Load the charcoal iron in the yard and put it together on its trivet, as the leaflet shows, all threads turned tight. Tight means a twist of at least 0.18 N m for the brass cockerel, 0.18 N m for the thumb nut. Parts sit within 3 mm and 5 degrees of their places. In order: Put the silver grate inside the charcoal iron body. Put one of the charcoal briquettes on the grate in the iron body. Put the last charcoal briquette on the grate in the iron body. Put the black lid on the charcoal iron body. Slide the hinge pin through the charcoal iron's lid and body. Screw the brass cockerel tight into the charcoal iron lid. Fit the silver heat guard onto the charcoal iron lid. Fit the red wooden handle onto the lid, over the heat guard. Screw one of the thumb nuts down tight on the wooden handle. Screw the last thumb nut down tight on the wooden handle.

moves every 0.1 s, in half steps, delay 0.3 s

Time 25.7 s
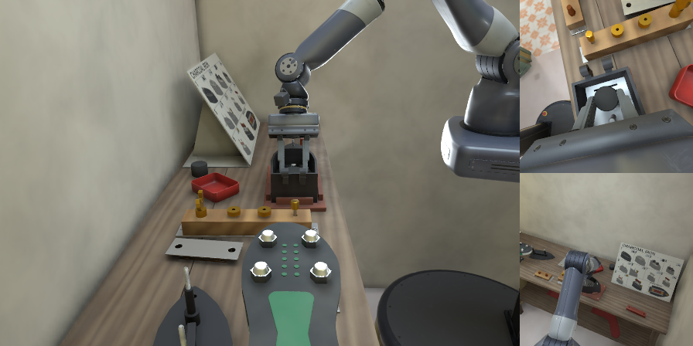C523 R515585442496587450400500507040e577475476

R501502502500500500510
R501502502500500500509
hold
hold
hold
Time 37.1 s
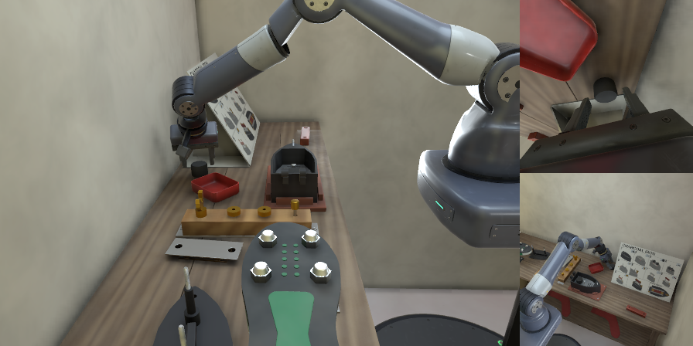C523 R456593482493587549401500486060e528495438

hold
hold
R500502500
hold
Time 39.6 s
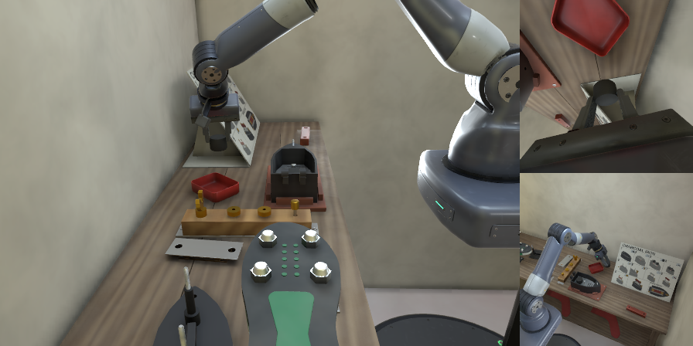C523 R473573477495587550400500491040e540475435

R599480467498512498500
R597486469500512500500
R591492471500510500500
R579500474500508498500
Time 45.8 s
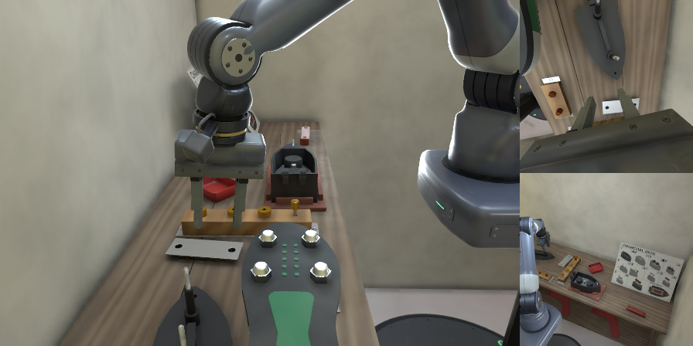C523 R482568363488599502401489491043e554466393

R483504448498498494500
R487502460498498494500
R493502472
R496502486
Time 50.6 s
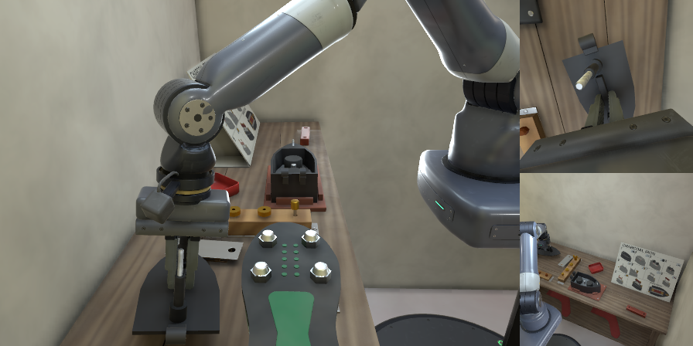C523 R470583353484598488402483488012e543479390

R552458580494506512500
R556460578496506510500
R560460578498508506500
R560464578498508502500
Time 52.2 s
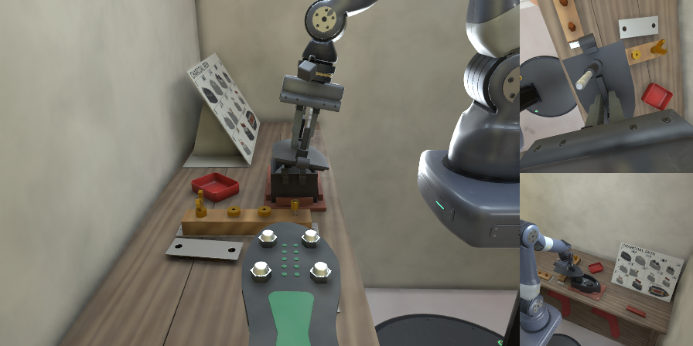C523 R518563426481598490402481504012e586444424

R530510559506502484500
R509514542504502490500
R487518526502500494500
R482514513
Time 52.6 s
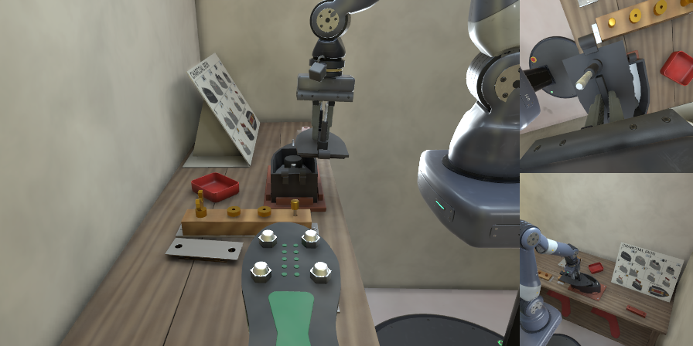C523 R530565443495600498400495506012e588444428

R488508506
R494502502
hold
hold
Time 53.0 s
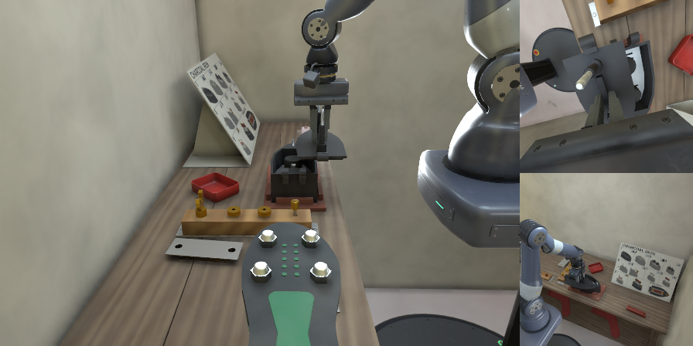C523 R530568449500600500400500506012e582446431

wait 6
R490498502
R476500505
R460502511500502500500
R452502515
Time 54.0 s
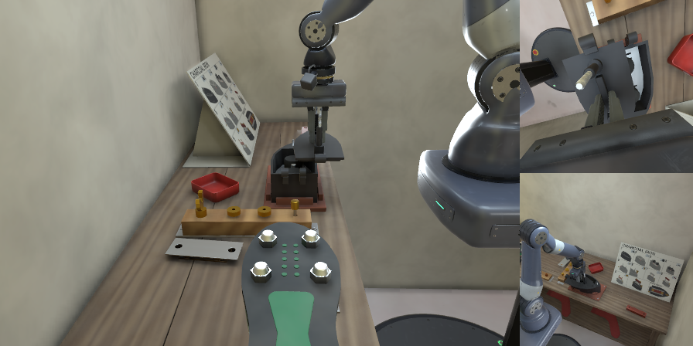C523 R529569450500600500400500506012e580447431

R454506513
R466512509
R482516505502500500500
R494520502
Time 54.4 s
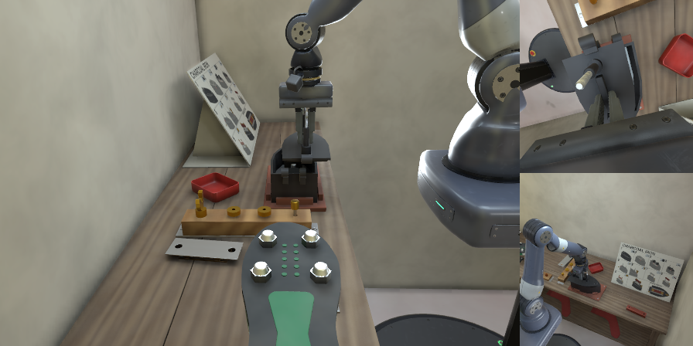C523 R521570452501600500400501507012e574449433

R500522500
R502520500
R502516500
R502510500
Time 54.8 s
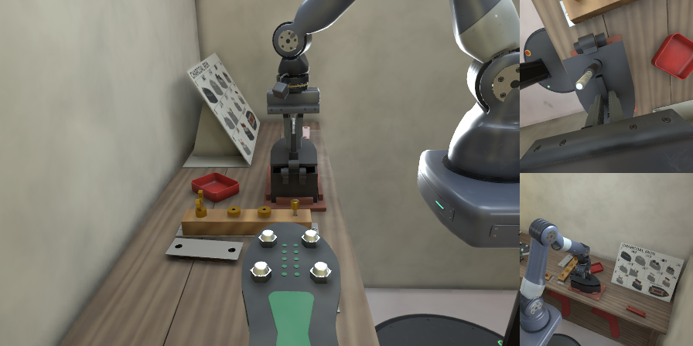C523 R516574453500600501400500507012e569452435

R500504500
R500502500
hold
hold
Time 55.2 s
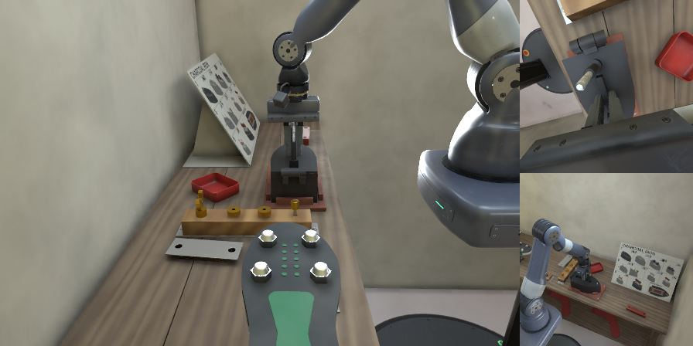C523 R516578453500600500400500507012e566454436

R500498500
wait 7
R502502500500500500518
hold
hold
hold
R500502500
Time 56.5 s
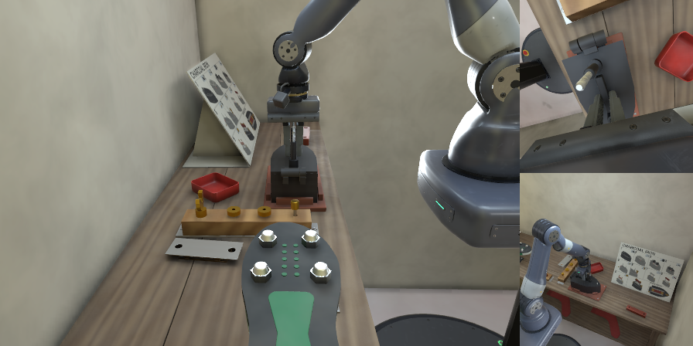C523 R516578453500600501400500507014e566454436

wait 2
R502500500
R500492500
R500478500
R500452500
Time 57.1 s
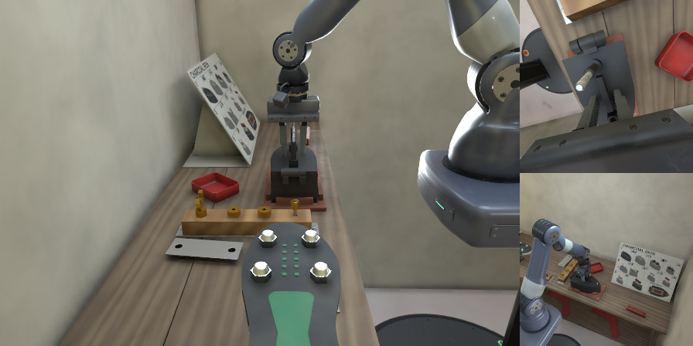C523 R516578453501600501400501507030e566454436

R500428500
R500412498
R500410492498500500500
R499424464494504502500
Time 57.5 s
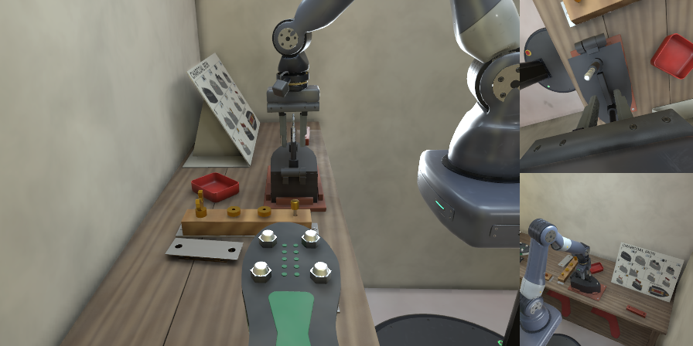C523 R516570453501600501400500507030e570452434

R496448432490506504500
R497478408488506504500
R497502396486508504503
R497518392484510504500
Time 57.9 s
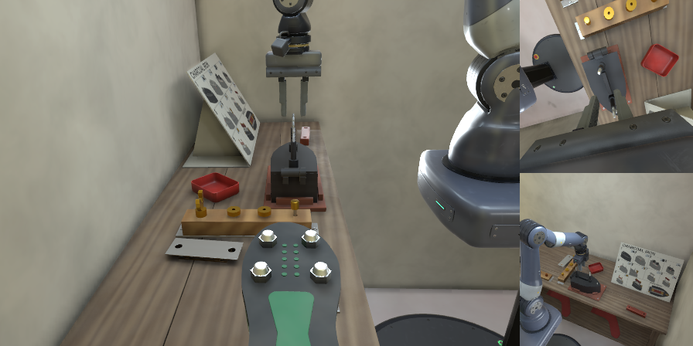C523 R516552447499600498400499509030e582446430

R495526394484508504500
R495530394484508504500
R497532396484508504504
R497536398482508503500
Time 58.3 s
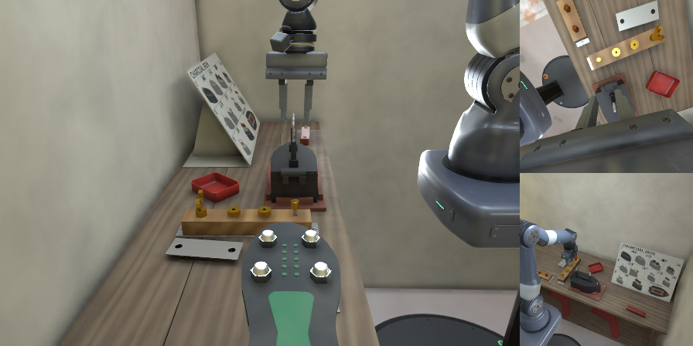C523 R515552425496599488401498515033e585445425

R495536398482508503500
R495536396484508504500
R495536398484508504503
R497536404484508502500
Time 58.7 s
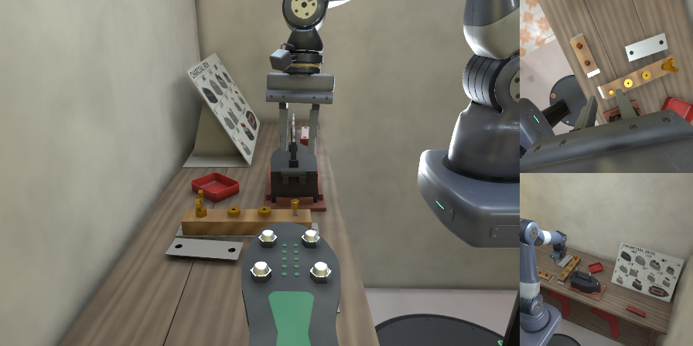C523 R514559402493597476402498521037e582446420

R497532410486508502500
R496530420488506502500
R496526434488504502500
R497520448490504502500
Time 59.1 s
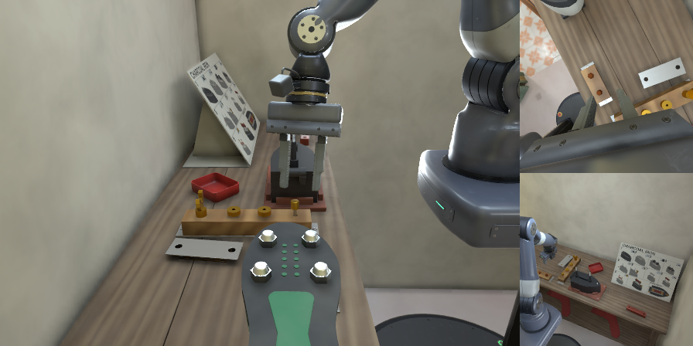C523 R513566380490594466404499527040e575448414

R499516460494504502503
R499510472496502502500
R498506484496502502500
R498504494
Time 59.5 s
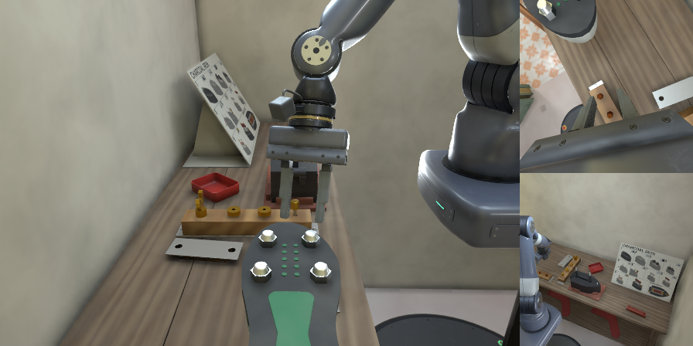C523 R512570366487591460405500530040e570452408

hold
hold
hold
hold
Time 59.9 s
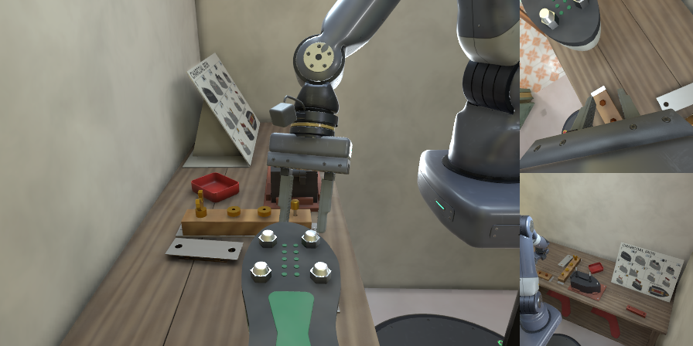C523 R512571363486590458405500531043e569452406

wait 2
B500499500
B500492500
B500480500
B500465499
B500453499
B500445499
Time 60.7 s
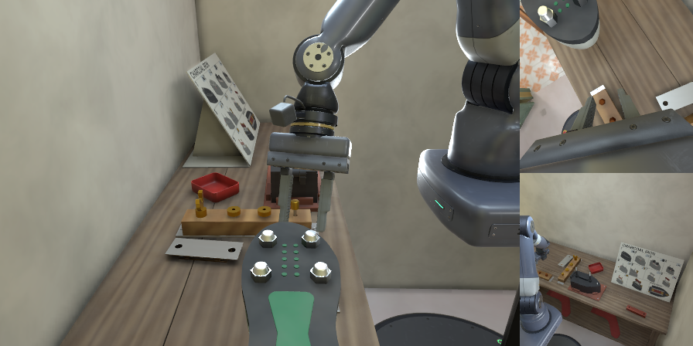C523 R512571365486590459405500531043e569453407

B499442499
B499441498
R502502500 B500445499
B500453499
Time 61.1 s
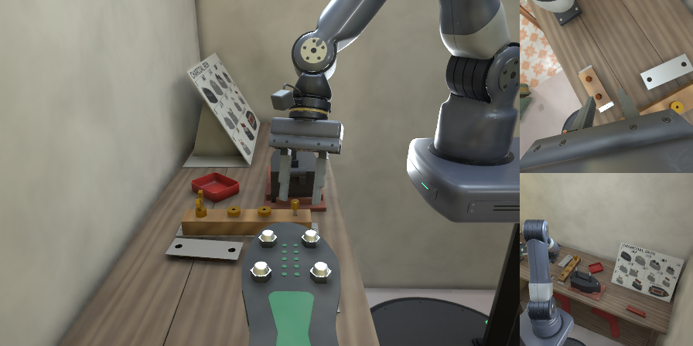C523 R513571383486590459405500531043e570453426

B500464499
B500476499
B500489500
hold
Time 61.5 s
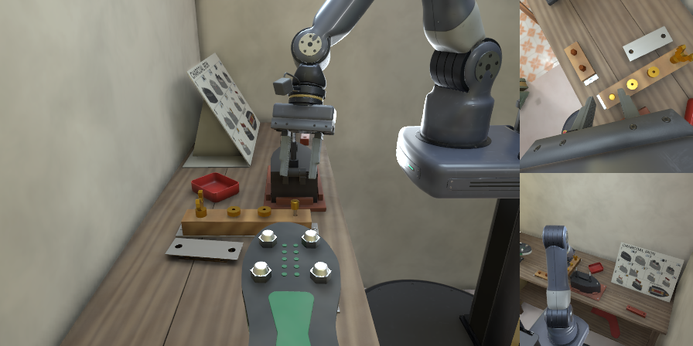C523 R514571410486590458405500532043e571453450

hold
hold
hold
R500500498
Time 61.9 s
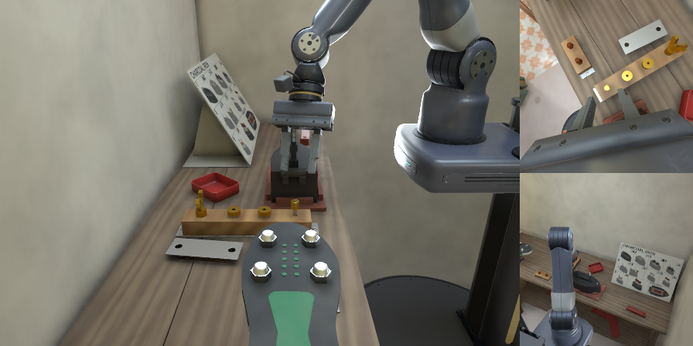C523 R515571414486590458405500532043e572453456

R500500496500498500500
hold
hold
hold
R498512496498500498500
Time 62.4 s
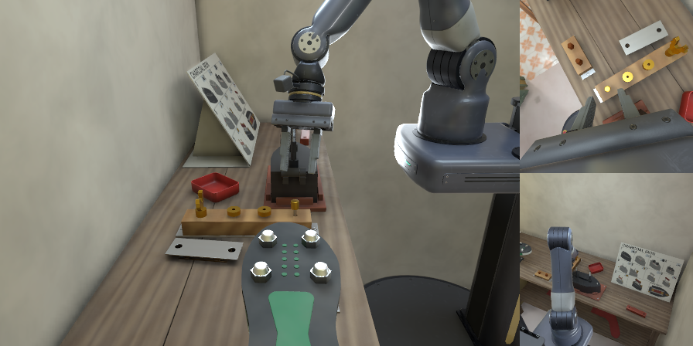C523 R515571413486590459405500531043e572453456

R496526490498500498496
R494542486498500498500
R496552484498500498492
R496550486
R498540490498500500500
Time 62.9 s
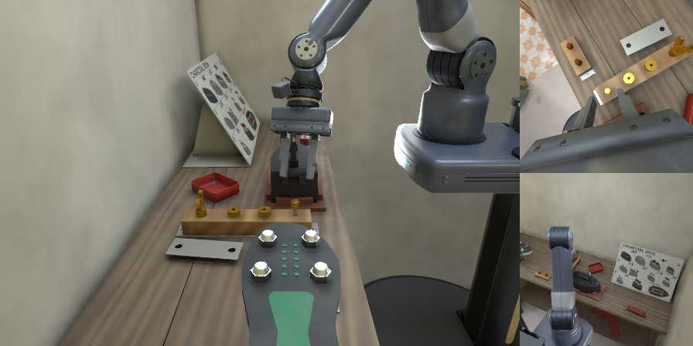C523 R514574412487590458405501531041e569454455

R498530494
R498518496
hold
R500504502500500500497
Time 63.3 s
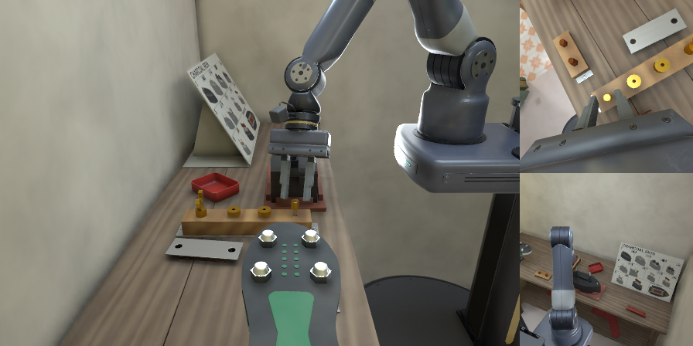C523 R513585409488589456405502531033e561460451

R502502502
hold
hold
hold
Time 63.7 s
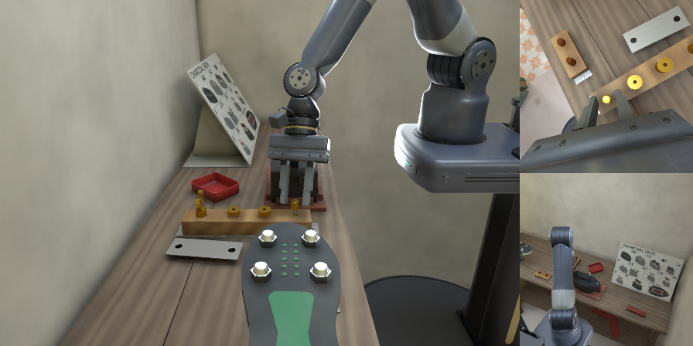C523 R513586408488589456405502531030e560462450

R500502500500500500470
hold
hold
hold
hold
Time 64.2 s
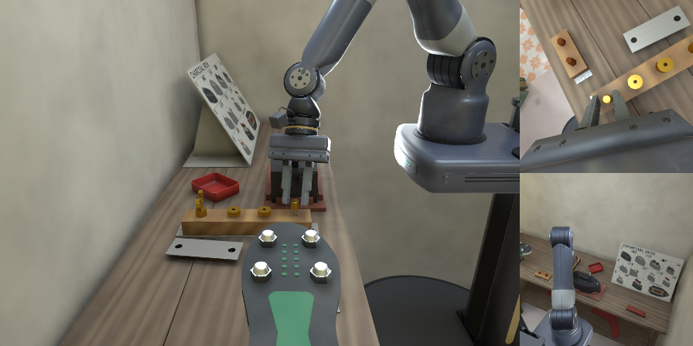C523 R513586408488589456405502531021e560462450

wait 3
R500488502
R500474502
R500452502
R502436502502498504500
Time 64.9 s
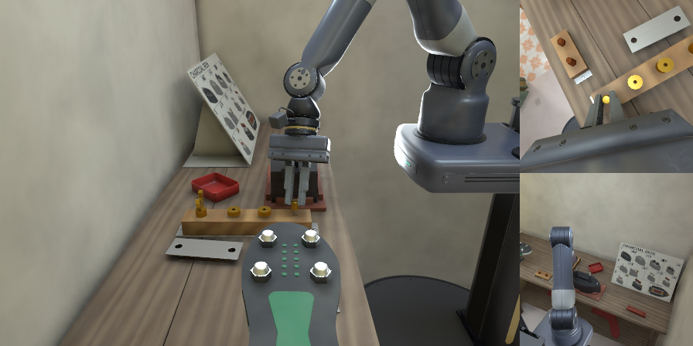C523 R513586408488589456405502531014e560462450

R514442508512484518500
R528464513523468533500
R534484515529460539500
R536498515533458539500
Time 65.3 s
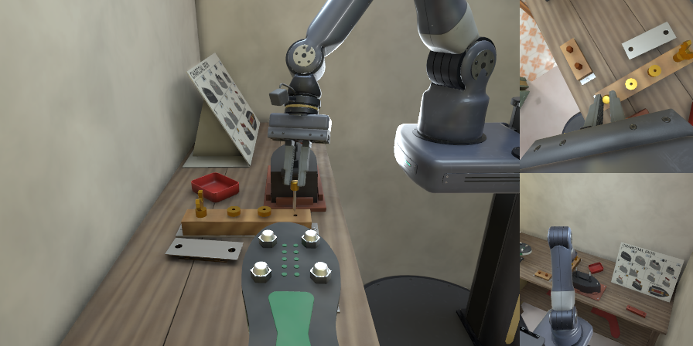C523 R513574409486590458404499529014e567456453

R534504515531462533500
R528502511527468527500
R524502511525472525500
R524502511526472523500
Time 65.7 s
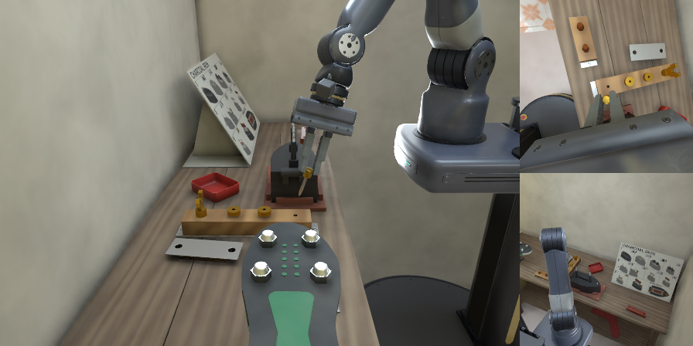C523 R520571412473592471404472501014e579450453

R524504511528472521500
R524504511528474519500
R528502513534470521500
R534502517543464525500
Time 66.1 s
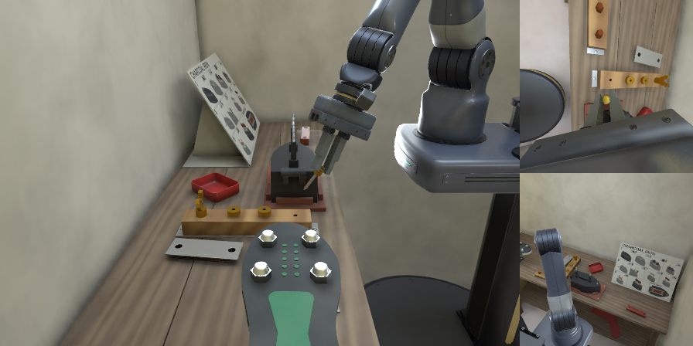C523 R526572414460590483415456470014e585448451

R536502517549460527500
R534500515549460527500
R534500517554460523500
R534502517556464521500
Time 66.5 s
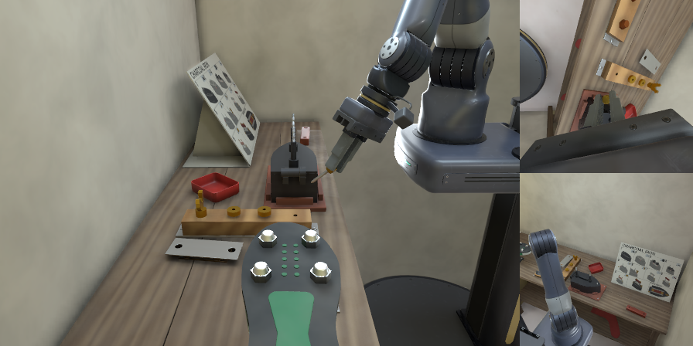C523 R533572417447585497434457438014e590447448

R532504517558466519500
R532502517558468517500
R530504517560472513500
R528506517562472513500
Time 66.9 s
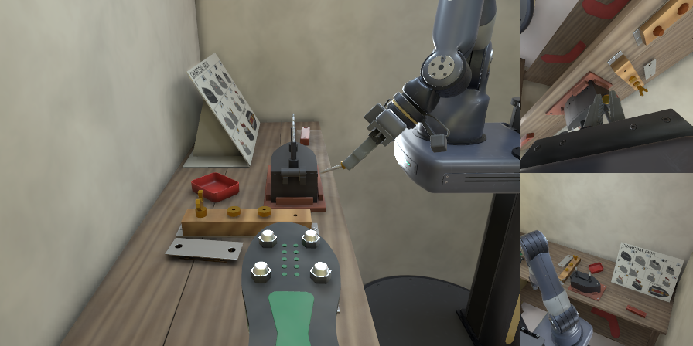C523 R540572420432572512462480409014e594449439

R522508516562474511500
R518512516564478509500
R508518516562482507500
R494522516558484507500
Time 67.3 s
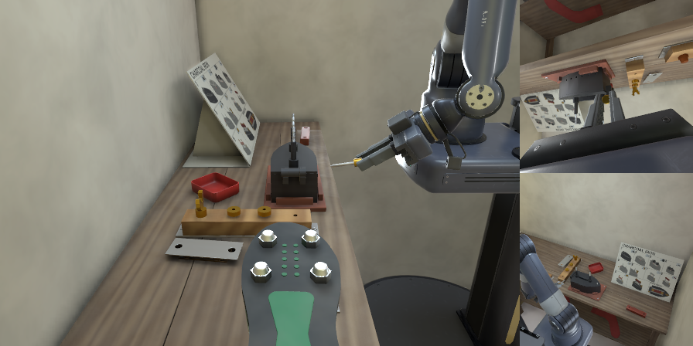C523 R546572423422558524482516403014e597456425

R484524516552488505500
R478524514544490503500
R470516511532494503500
R466510507516498502500
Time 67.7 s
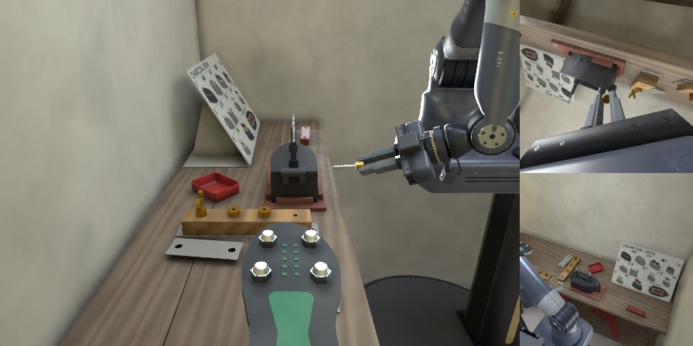C523 R547576427414537536494562422014e598469408

R470504503506500500500
R480502502
R490502502
R498502502
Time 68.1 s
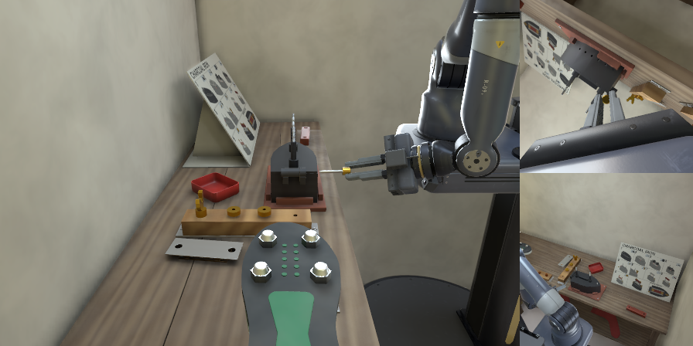C523 R542579429413528540495576435014e592478401

hold
hold
hold
hold
R494502502500498502500
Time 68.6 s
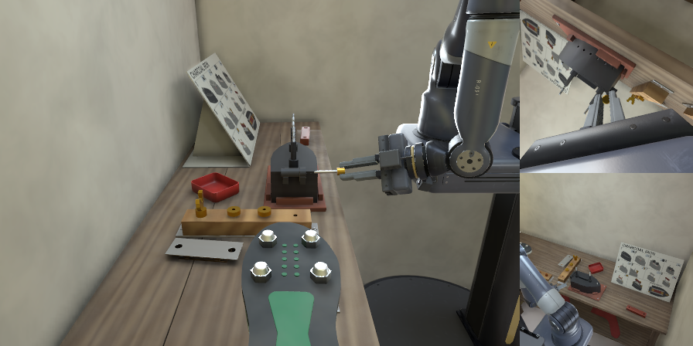C523 R539579429413528540495577436014e589479402

R490502502498498504500
R488504502498498504500
R488502502
R488502502
R490502502
R490502502
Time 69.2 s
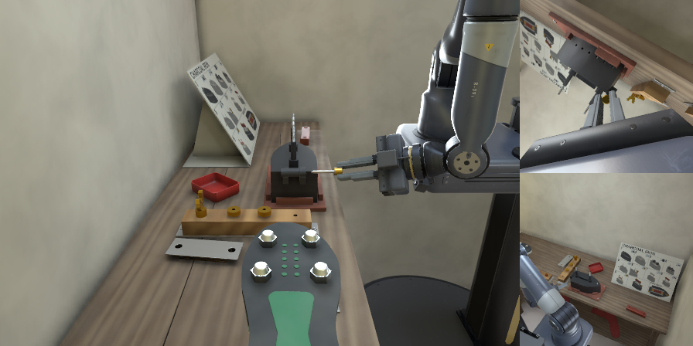C523 R537579429412526539494576435014e588480402

R490502502
R490502502
R490502502
R488500502
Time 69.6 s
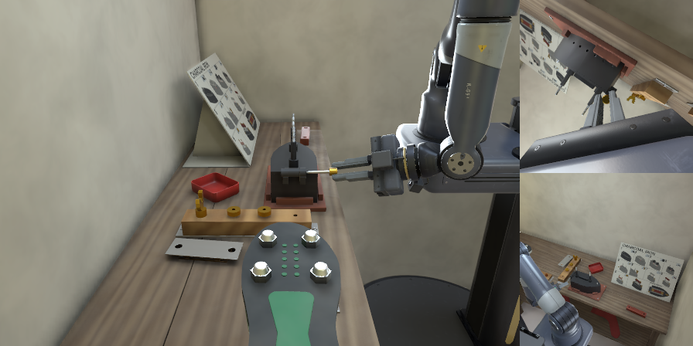C523 R534579429411526538494576435014e585480402

R488500502
R490502502
R490502502500500502500
R490502502
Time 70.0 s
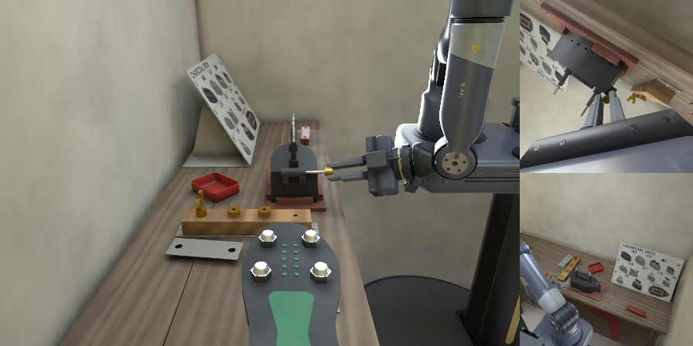C523 R532579429411526538495576435014e583480403

R490502502
R490502502
R490502502
R490502502
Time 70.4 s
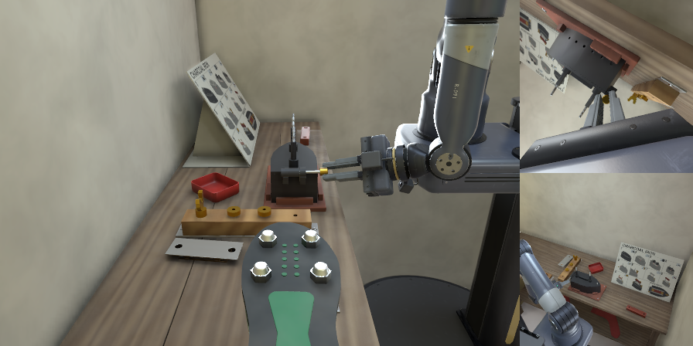C523 R530579429411526538494576435014e581480404

R488502502
R488502502
R490502502
R490500502
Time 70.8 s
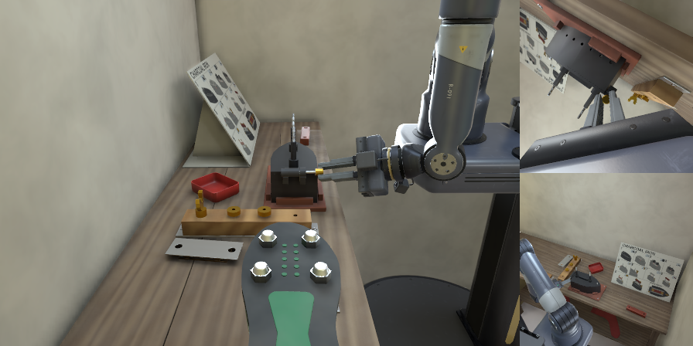C523 R527579430411526539494576435014e579480405

R490500502
R490502502
R492502500
R494502502
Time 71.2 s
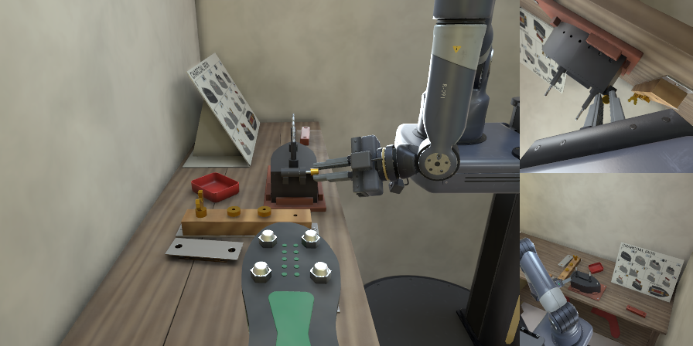C523 R525579430411526539494576435014e577480406

hold
hold
hold
R502502500500500500510
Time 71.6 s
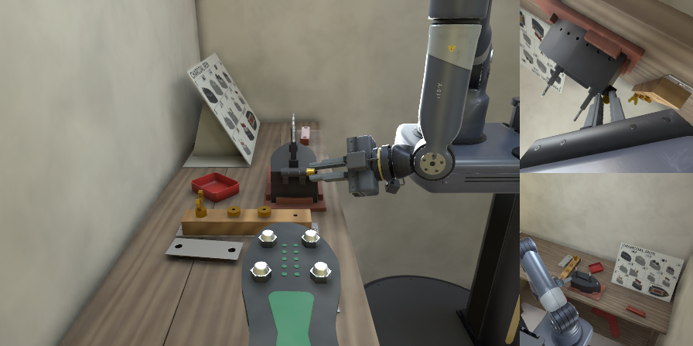C523 R523579430411526539494576435014e575480407

R502502500500500500507
hold
hold
hold
